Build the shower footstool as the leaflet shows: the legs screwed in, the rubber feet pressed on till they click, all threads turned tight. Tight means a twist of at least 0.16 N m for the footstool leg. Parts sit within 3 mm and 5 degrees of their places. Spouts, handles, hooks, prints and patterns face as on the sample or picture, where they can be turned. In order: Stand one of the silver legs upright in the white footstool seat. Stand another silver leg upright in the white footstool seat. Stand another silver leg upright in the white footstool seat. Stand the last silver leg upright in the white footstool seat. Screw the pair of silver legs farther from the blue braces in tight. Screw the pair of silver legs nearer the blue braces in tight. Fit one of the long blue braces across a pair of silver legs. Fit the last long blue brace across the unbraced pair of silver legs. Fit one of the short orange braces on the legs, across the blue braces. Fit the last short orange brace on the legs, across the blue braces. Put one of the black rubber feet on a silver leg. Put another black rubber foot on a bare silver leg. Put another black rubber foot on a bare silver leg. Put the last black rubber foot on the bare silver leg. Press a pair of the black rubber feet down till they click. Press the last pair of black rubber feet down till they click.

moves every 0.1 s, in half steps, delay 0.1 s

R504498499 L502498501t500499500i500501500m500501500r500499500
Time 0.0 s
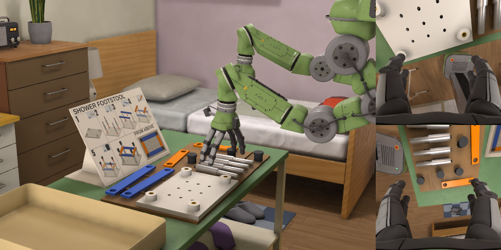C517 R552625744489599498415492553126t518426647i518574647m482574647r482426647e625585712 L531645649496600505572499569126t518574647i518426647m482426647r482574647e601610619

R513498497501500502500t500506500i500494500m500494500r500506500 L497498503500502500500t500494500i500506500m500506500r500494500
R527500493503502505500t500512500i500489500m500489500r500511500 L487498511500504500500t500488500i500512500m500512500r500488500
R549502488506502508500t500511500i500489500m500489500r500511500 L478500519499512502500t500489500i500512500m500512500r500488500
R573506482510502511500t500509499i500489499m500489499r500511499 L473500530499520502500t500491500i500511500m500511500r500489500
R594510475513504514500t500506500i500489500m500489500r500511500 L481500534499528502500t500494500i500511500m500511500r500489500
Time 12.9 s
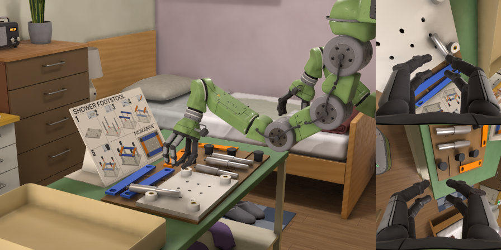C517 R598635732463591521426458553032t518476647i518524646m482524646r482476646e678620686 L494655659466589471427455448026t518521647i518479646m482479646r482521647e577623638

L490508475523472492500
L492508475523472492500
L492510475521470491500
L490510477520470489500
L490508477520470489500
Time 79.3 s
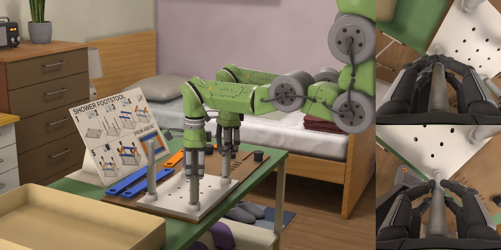C517 R537651676500600499480501598005t519489646i518510646m482506646r482494646e611588655 L508651622501600500504500600000t519506646i518494646m482492646r482509646e570576577

R504498499502614501500t499513494i500482490m500481489r500519489 L502498499500614500500r500477488
R502498499502614501500i500482490m500480488 L502498499500614500500m500521489
R502496501500614500500t499513494i500481491m500479489r500520489 L502498499500614500500
R502496501501614498500 L502498499500614500500
R502496501501614498500t499513494i500482491r500521489 L502498499500614500500
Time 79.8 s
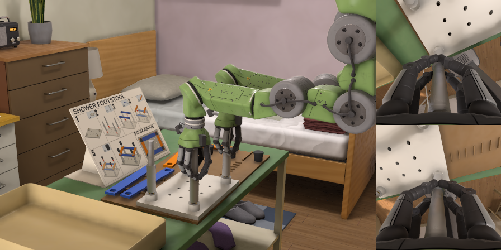C517 R537652676500600499574501568000t519492645i518507645m482505645r482494646e611593655 L508651622500600500588500547000t519505645i518494646m482494646r482508646e570580577

R502496501500614500500 L502498499500612500500
R502498501500614500500e498510501 L501498496500612500500
R502496501501612498500 L501496496500614500500
R502496501501612498500 L501496496500614500500
R501496502502614499500 L501496496500614500500
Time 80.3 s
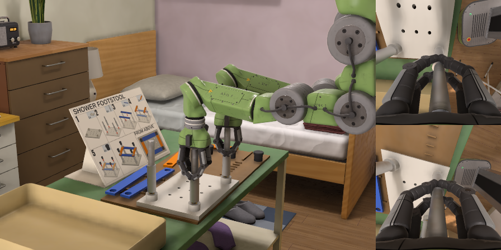C517 R537652676500600499596500470000t519493645i518506645m482505646r482494646e611597655 L508651622500600500585500447000t519505645i518494646m482495645r482507646e571584577

R502498501502614499500 L501498496500614500500
R504498501501614498500 L499498496499614502500
R503498503501614498500t499513494i500481490m500478488r500522488 L499496496499612502500
R503496503501614498500 L499496496498612499500
R503496503501612498500 L499496496498614499500
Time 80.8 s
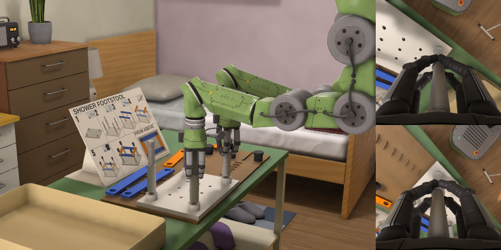C517 R537652676500600499522499403000t519494645i518506645m482505646r482495646e610602655 L508651622500600501497501400000t519505645i518494646m482495645r482507646e571588576

R503498503501612498500 L501498496499614502500
R503498503501614498500 L501498496499614502500
R503498503501614498500 L499496496500614500500
R503496503501614498500 L499496496500612500500
R503496503501614498500e496504501 L499496496500612500500
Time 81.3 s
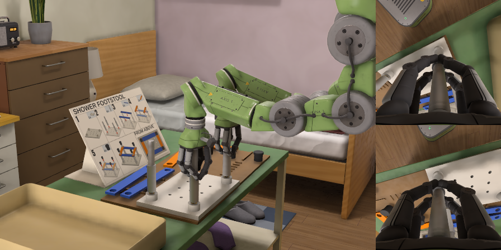C517 R537652676500600499427499432000t519494645i518507645m482505646r482495646e609607655 L508651622501600500412500453000t519504645i518494646m482495646r482507646e570592577

R503498503501614498500 L501496496499614502500
R504498501501612498500 L501498496499614502500
R504498501501614498500 L501498498500614500500
R503496503500614500500 L499496498500614500500
R503496503500608500500 L499496498500608500500
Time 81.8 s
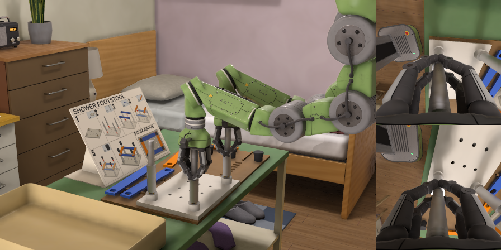C517 R537652676500600499404500529000t519494645i518507645m482505646r482495646e608610655 L508651622501600500415501552000t519505645i518494646m482495645r482507646e570596577

R504498501501582498500 L501498498500582500500
R502500501501554498500 L501500498500552500500
R502500501500526500500 L501498498502526501500m500520489
hold
Lt499489495i500520490m500517491r500481491
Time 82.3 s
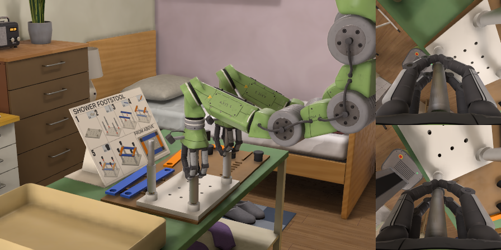C517 R537652676500600499441501581000t519494645i518506645m482505646r482494646e607613656 L508651622500600500463500593000t519505645i518494646m482495645r482507646e570598577

Lt499491496i500516492m500513493r500484493
Lt499491495i500517491m500514492r500484492
Rt499506496i500489494m500487492r500513493 Lt499497497i500509495m500507496r500491495
Rt499493499i500505499m500505498r500496498 Lt499509500i500494499m500493500r500505499
Rt499484501i500516501m500517500r500484500 Lt499517501i500484500m500483501r500515500
Rt499483502i500518502m500518502r500482501 Lt499519502i500482501m500481502r500517501
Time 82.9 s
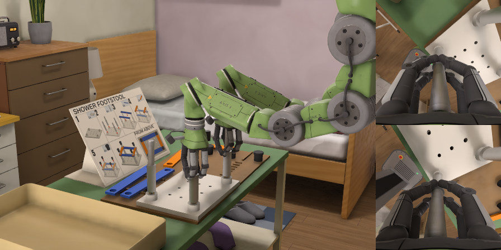C517 R537652676500600499441501581001t519491645i518508644m482507645r482493645e607613656 L508651622501600500464500593000t519509645i518492645m482493645r482509645e570599577

Rt499484502i500517502m500516502r500481502 Lt499514501i500482501m500482501r500517501
Rt500493501i500507501m500507501r500490501 Lt500505500i500492500m500493500r500507500
Rt500499500i500502500r500497500 Lt500500499i500498500m500499500r500501500
R502498499500494500500t500502500i500499500r500501500 L502500499500492500500t500498500i500502500
R502498501500456500500r500502500 L502500499500454500500
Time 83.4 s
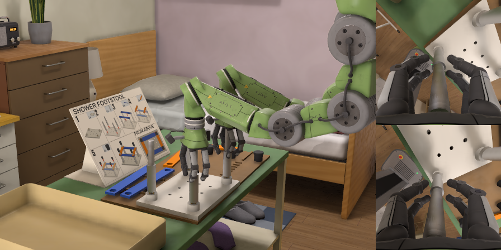C517 R537652676500600499441501581035t518474647i518525647m482523647r482474646e607613656 L508651622500600500464500593034t518525646i518475646m482475646r482525646e570598577

R502498501499414502500 L502500501500414500500
R501498498499392502500t500501500 L502498501499394502500
R501498498501390502500 L502498499499390502500
R503498497501390502500 L503498497500390500500
R502498499500390500500 L502498499500390500500
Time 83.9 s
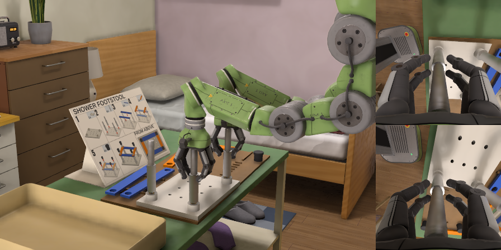C517 R537652677500600499402500521031t518476647i518524647m482523647r482476646e608611656 L508651622500600500411500545031t518523647i518476646m482476647r482524646e570596577

R502500499500388500500 L501498498500388500500
R501500498499388502500 L501500498500388500500
R502498499499390502500 L502500499500390500500
R502498499499390502500 L502498499500390500500
R502498499501390502500 L502498499500390500500
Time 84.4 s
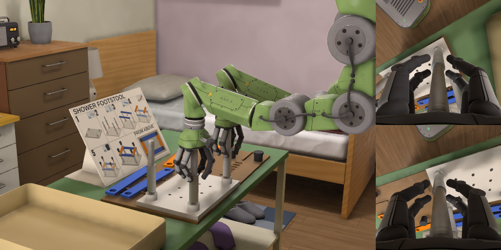C517 R537652676500600499439499421031t518476647i518524647m482523647r482476646e609607655 L508651622500600499421500439031t518523647i518476646m482476647r482524646e570591577

R502498499502390501500 L502498499502390501500
R502498499500388500500 L502498499502388501500
R502500499499388502500 L501498498500388500500
R500498500499390502500 L500498500500390500500
R501498498499390502500 L502498501500390500500
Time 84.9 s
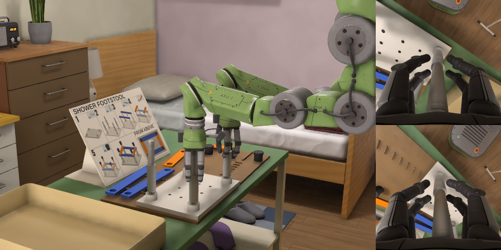C517 R537652676500600499536499407031t518476647i518524647m482523647r482476646e610603655 L508651622500600500511500401031t518523647i518476646m482476647r482524646e571587576

R502498499501390502500 L502500499500390500500
R502500499501390502500 L502500499500390500500e498492501
R502498499500390500500 L502498499500388500500
R502498499500388500500e496490501 L501498498499388502500e500496500
R502500499499388502500 L503500497500390500500
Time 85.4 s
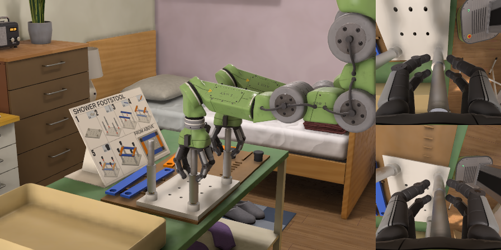C517 R537652676500600499596499471031t518476647i518524647m482523647r482476646e610598655 L508651622500600500586500449031t518523647i518476646m482476647r482524646e570583577

R502498499499390502500 L502498499500390500500e500500500
R502498501499390502500e500490500 L502498499500388500500e500506500
R502498499499388502500 L502498499499388502500
R502500499499390502500 L501498498499390502500e500502500
R501498498501390502500 L500498500500390500500
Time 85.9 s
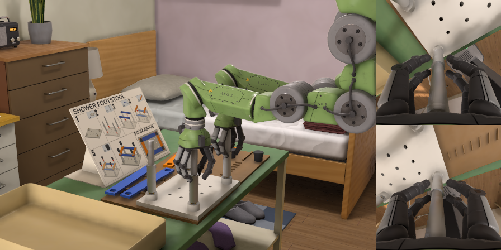C517 R537652676500600499567500575031t518476647i518524647m482523647r482476646e611596655 L508651622500600500583500555031t518523647i518477646m482476647r482524646e570583577

R501498498501390502500e500494500 L502500499500390500500e498498501
R502498499499394502500 L502498499499394502500e500506500
R502498501500418500500 L502500499500418500500
R502498501500444500500 L502498499502444501500
R501498498500456500500 L501498498502456501500
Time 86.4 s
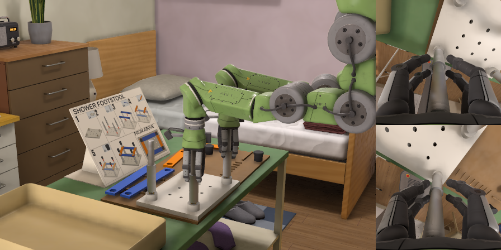C517 R537652677500600500485500599031t518476647i518524647m482523647r482476646e611593655 L508651622501600500511500599031t518523647i518477646m482476647r482524646e570583577

R502500499499458502500 L502500499500458500500
R501500496499460502500 L500498500500460500500
R501502496500472500500 L501498498500470500500
hold
hold
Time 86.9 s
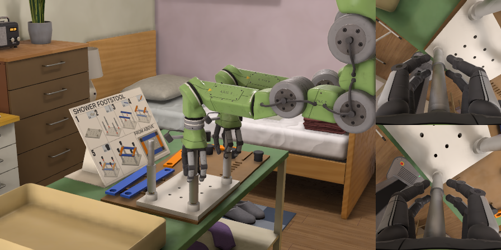C517 R537652676500600499454501589031t518476647i518524647m482523647r482476646e611589655 L508651622501600500477500597031t518523647i518477646m482476647r482524646e570580577

L502498499
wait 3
L502500499
Re500486500 Le499478502
L502500499
hold
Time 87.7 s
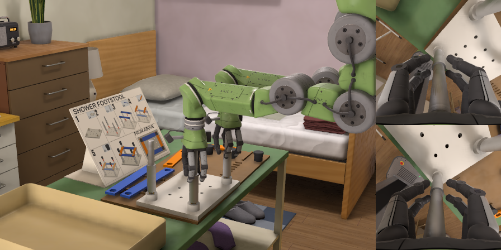C517 R537652676500600499455501589031t518476647i518524647m482523647r482476646e611588655 L508651622501600500478500597031t518523647i518477646m482476647r482524646e570578577

hold
R503496497502500501500t500504500i500497500m500496500r500503500 L500496500499500502500t500497500i500503500m500504500r500497500
R505494495t500505500i500495500m500495500r500504500 L498494501t500495500i500504500m500505500r500495500
Rt500505500i500495500m500495500r500504500 Li500504500m500505500
Rt500505500i500495500m500495500r500504500 Lt500495500i500504500m500505500r500495500
Rt500505500i500495500m500495500r500504500 Lt500495500i500504500m500505500r500495500
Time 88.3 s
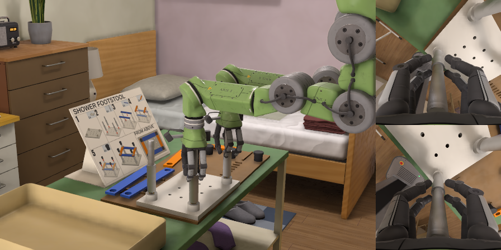C517 R537652676500600500455500589023t518481647i518520647m482519647r482479646e612587654 L508651622500600500478500597024t518519647i518480646m482480647r482520646e570577577

Rt500505500i500495500m500495500r500504500 Lt500495500i500504500m500505500r500495500
Rt500505500i500495500m500495500r500504500 Lt500495500i500504500m500505500r500495500
Rt500505500i500495500m500495500r500504500 Lt500495500i500504500m500505500r500495500
Rt500505500i500495500m500495500r500504500 Lt500495500i500504500m500506500r500495500
Rt500500499i500495500m500495500r500504500 Lt500495500i500504500m500501499r500495500
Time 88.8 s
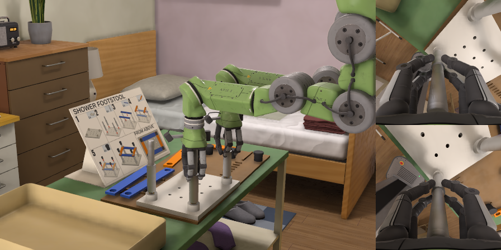C517 R537652676500600500455500589009t518488647i518513647m482513647r482485646e612587654 L508651622500600500478500597011t518512647i518485646m482486647r482513647e570577577

Ri500499500m500495500r500505501 Lt500495500i500504500m500500499r500499500
R504498501500502500500t500499499m500494499r500505500 L501498498500502500500t500495500i500504500
R506498502500514500500r500505500e500516500 L502500499500516500500i500505501e498498501
R504498499500534500500r500506499 L502500499500536500500i500505500
R504498499500568500500t500504499i500493498m500495498r500506498 L502500499500568500500i500505500
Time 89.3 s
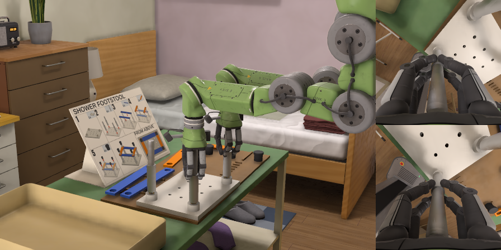C517 R537651676500600500456500590008t519487646i518512647m482507647r482490647e612588654 L507651622500600500480500598000t518506647i518490646m482486647r482512647e570577577

R502498499500596500500t500510496i500485493m500486493r500513493 L502500499500596500500t500494497i500508496m500508497r500491496
R502500501500610500500t500516493i500477489m500479488r500521488 L502500499500610500500t500488494i500516491m500516493r500482492
R502498501500614500500t500516492i500478488m500478487r500521488 L502498499500614500500t500483491i500522487m500523489r500475488
R502496499500614500500i500479489m500478488 L501498498500614500500r500478489
R502496499500614500500t499513494r500521488 L501498498500612500500i500522488
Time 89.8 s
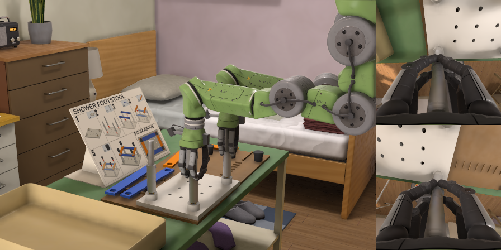C517 R537652676500600500530500595000t519491645i518506645m482505646r482494646e612593654 L508651622500600500553500585000t519504646i518493646m482490645r482509646e570580577

R502496499500614500500 L501498498500612500500
R502498501500612500500 L502498499500614500500r500481490
R500498500500612500500 L502498499498614499500
R502496501502614499500 L502498499498614499500
R502496501502614499500 L501498498500614500500
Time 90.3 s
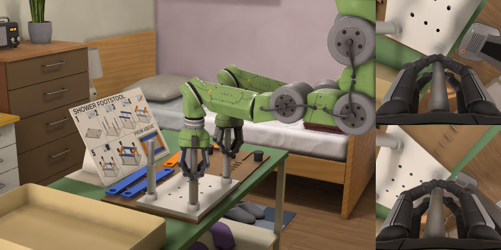C517 R538652676500600499599500512000t520493645i518505645m482504646r482494646e611598654 L508651622500600500599500487000t520503646i518493646m482494644r482506645e570583577

R502498501500614500500 L501498496500614500500
R502498501500614500500 L501498496499612502500
R502496501501614498500 L501496496498612501500r500481490
R503496503501612498500 L501498496498614499500
R503496503502612499500 L499498496498614499500
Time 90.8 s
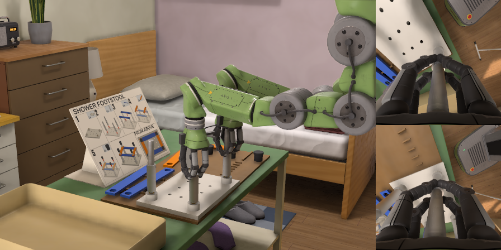C517 R537652675500600499560500420000t520493645i518505645m482504646r482494646e611603655 L508651623500600500538500408000t520503646i518492646m482494644r482506645e570587577

R505498503502614499500m500478488 L499498496499614502500
R505498503501614498500r500522489 L499496496499612502500
R503496503500614500500 L501496496499612502500
R503496503500614500500 L499496496498614501500i500524487
R506498502501614498500i500480489m500477487 L499498496498614501500
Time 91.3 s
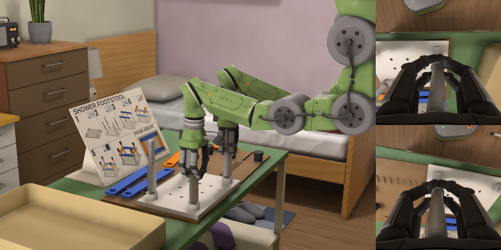C517 R537652676500600500461499408000t520494645i518505645m482505646r482494646e610608655 L508651623500600500439500420000t520502646i518492647m482493644r482505645e570591577

R504498501501614498500r500521488 L501496496500614500500
R504498501501614498500 L502496494500614500500
R504496501501614498500t499511494 L500496494499614502500
R504496501501612498500e493506502 L501496496499612502500
R504498501500612500500 L501496496500614500500
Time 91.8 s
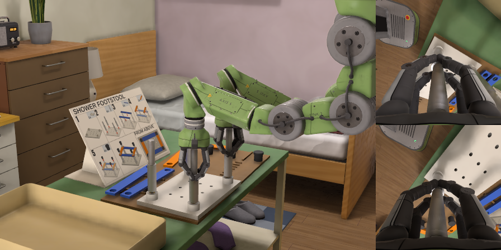C517 R537652676500600500401500488000t520494645i518505645m482505646r482495646e608612655 L508651623500600500401500513000t520502646i518492646m482494644r482506645e570595577

R504498501500614500500e498500501 L501496496500614500500
R502496501500610500500 L501496496500608500500
R502498501500582500500 L501498496500582500500
R502500499500552500500 L501500496499554502500
R502500499500526500500 L501498496499526502500
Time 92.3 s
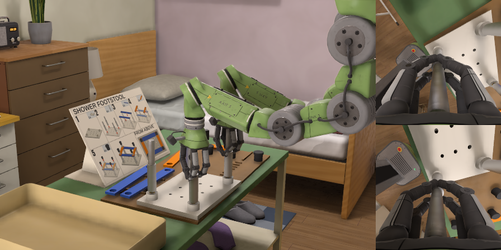C517 R538652676500600500429500570000t520493645i518505645m482505646r482494646e608614655 L508651623500600500448500586000t520502646i518492646m482494644r482506645e570599577

L501498498500508500500
Rt499507497i500487494m500484492r500516492
hold
Rr500515492
Rt499502498i500495496m500492495r500508495 Lt499494495i500515492m500509495r500490494
Rt499492501i500508500m500507499r500494499 Lt499509499i500498498m500494500r500505499
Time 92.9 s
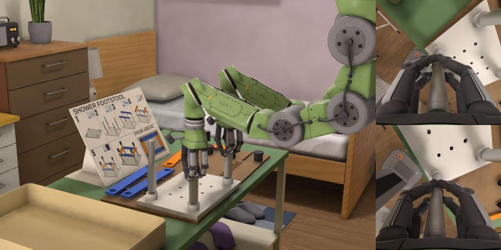C517 R538652676500600500441500581000t520492645i518505645m482504646r482494646e608614655 L508652622500600500464500593000t520502646i518492646m482494644r482506645e570599577

R501498498t499485501i500518501m500518500r500484500 Lt499520501i500486500m500484502r500516502
Rt499484502i500519502m500518501r500482501 Lt499519502i500483501m500482503r500518502
Rt498485502r500483502 L502496499t499517501i500482501m500482502r500519502
Rt498489502r500487501 Lt499506500i500491501m500493501r500508501
Rt498491501i500502500r500490500 Lt500501500i500498500r500502500
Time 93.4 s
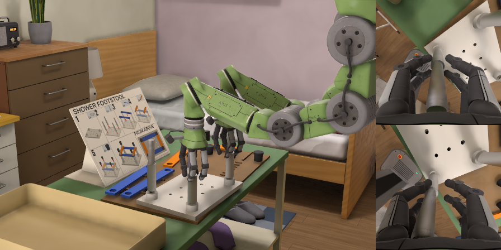C517 R537652676500600500441500581027t520479646i518522647m482521646r482479646e608614655 L507651622500600500464500593029t519523647i518478646m482478646r482522646e570599577

R503500495500492500500r500492500 L503500497500492500500i500502500m500502500r500498500
R503500497500454500500 L503500497500454500500
R503500497500414500500t499502500i500494499m500495499r500504500 L502500499500414500500m500501500
R505500497500394500500t499510498i500486496m500486496r500516497 L502498499500394500500
R506498500500388500500t499516495i500478492m500478492r500526492 L502496499500390500500
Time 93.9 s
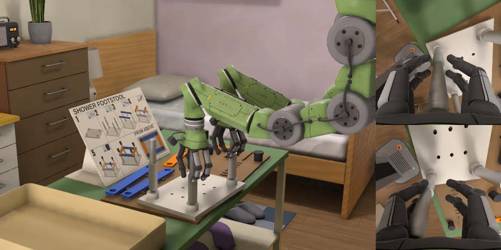C517 R537652676500600500419499559033t519474646i518523646m482523646r482471646e608613655 L507652622500600500436500577032t519524647i518476647m482476647r482524647e570598577

R506498502500386500500t499514496r500524492 L502498501499390502500
R500498500500386500500t499505498i500495498m500496498r500514496 L502500501499390502500
R498496499500388500500t499497502i500506503m500507503r500502500 L502500501502390501500
R499496498500390500500t499498502i500505504m500505504r500501501 L501498498502388501500
R501494496500390500500t499493502i500511504m500511504r500496501 L501498496502388501500
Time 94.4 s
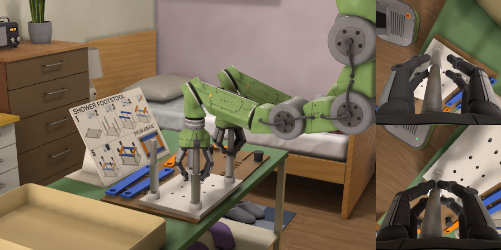C517 R538652676500600500404500471000t519488643i518505640m482505640r482488643e609610655 L508652622500600499400500496032t519524647i518476647m482476647r482524647e570594577

R503496497500388500500t499493502i500509503m500509503r500495501 L501498496500390500500
R502496499499388502500i500509502m500509502r500495501 L502498499500390500500
R501498502499390502500t499495501i500506501m500506501r500496501 L502498501500390500500m500502500
R501498502500390500500t499496501m500504501r500497501 L502498501502390501500
R502500501502390501500t499496501i500503501m500503501 L498498499501388502500
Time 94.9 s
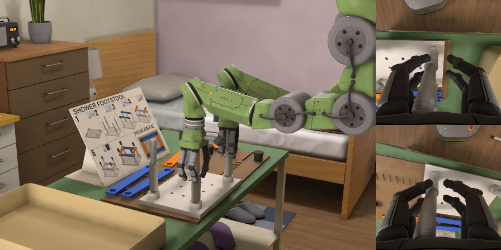C517 R538652676500600500475500403019t520482645i518518645m482518645r482481646e610606655 L508652622500600500452500413032t519524647i518476647m482475647r482524647e570589577

R500500500501390502500r500498500 L498498499500388500500m500503499
R502500499500388500500r500498500 L501498498500388500500
R501498498500388500500i500501500m500501500 L499498498500390500500e498492499
R501500498500390500500 L501500498502390501500m500503499
R501500498499388502500i500501500m500501500 L501500496502388501500
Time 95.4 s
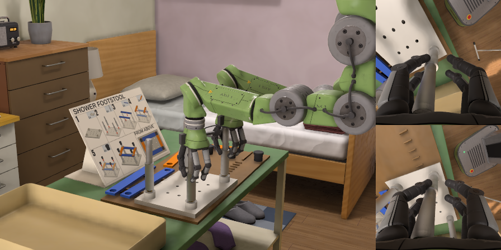C517 R538652676500600500570500428024t520481645i518521646m482521646r482479646e611601655 L508652622500600499550500413032t519524647i518476647m482476647r482524647e570585577

R501500496499388502500 L501500496500388500500
R502500494500390500500e500494500 L501498496500390500500e498498501
R501500496500390500500t499496501 L501498496500390500500
R502500494500388500500 L501498496500388500500e500504500
R502500494500388500500 L503498495499388502500
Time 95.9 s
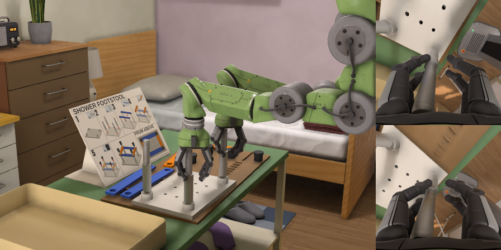C517 R538652677500600500598500522025t520481645i518522646m482522646r482478646e611598655 L508652623500600500600500496031t519524647i518477646m482476646r482524647e570583577

R503500495500390500500 L503500495501388502500m500503500e502506499
R505500495500390500500 L503500497502388501500i500499501
R505500495500388500500e500496500 L503498497500390500500
R503500497499394502500 L502498499500394500500e498500501
R502500499500418500500 L504500499500418500500
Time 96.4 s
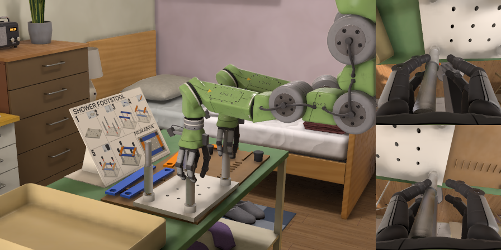C517 R537652676500600500522500598026t520479646i518522646m482522646r482477646e611594654 L507652622500600500546500589031t519524647i518476647m482478647r482524647e570582577

R504500499500444500500 L504498499500444500500m500499500
R507500498500458500500 L502498499500458500500m500498500e500500500
R506500500500462500500 L502498499500462500500i500500499
R504502499500462500500 L502498499499462502500i500501499
R505504497500470500500 L502498501501468502500
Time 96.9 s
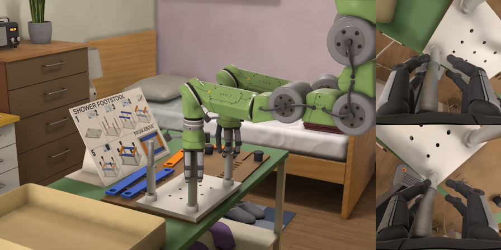C517 R537652676500600500467500595027t520479646i518522646m482522646r482477646e612593654 L507652622500600500492500600032t519524647i518476647m482477647r482524647e570583577

R505504497502484501500 L504498499500484500500
Re498470499 L504498499500496500500e493464504
Re498480501 Le495480503
hold
L502498501
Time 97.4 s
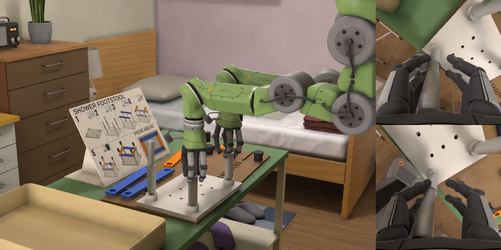C517 R537652675499600501454499589027t520479646i518522646m482522646r482478646e612588654 L508652622500600500478500597032t519524647i518476647m482477647r482524647e570576577

hold
Li500501500
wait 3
R508508502499500498500i500501500m500501500r500499500
R508514502t499494501i500504500m500504500r500496500 L502496499i500502500
R508516502t499490501i500509500m500509500r500491500 L503494497
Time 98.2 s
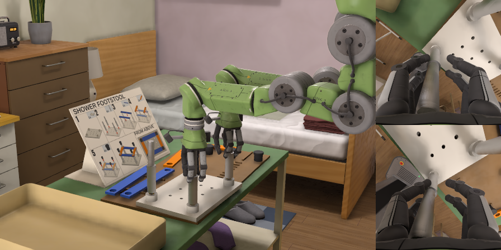C517 R537652676500600500454500589027t520479646i518522646m482522646r482478646e612587654 L507652622500600500478500598032t519524647i518476647m482477647r482524647e570576577

R508518502t499488501i500510500m500510500r500489501 L501494496
R505510503502500501500t499491501r500491501 L500496494
R506506502t499494500 L500496494i500499500
Rt499498500r500498500 L500496494i500499500
R504506501t499500500 L500494494
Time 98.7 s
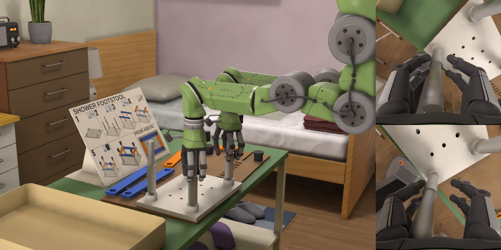C517 R537654676500600500453500589050t519466647i518532646m482532646r482467647e612588654 L507651621500600500478500598031t519524647i518477647m482477647r482524647e570576577

R504500501t500501500
R504492501t500501500 L501498496
R505486497
R506484493
R509488488
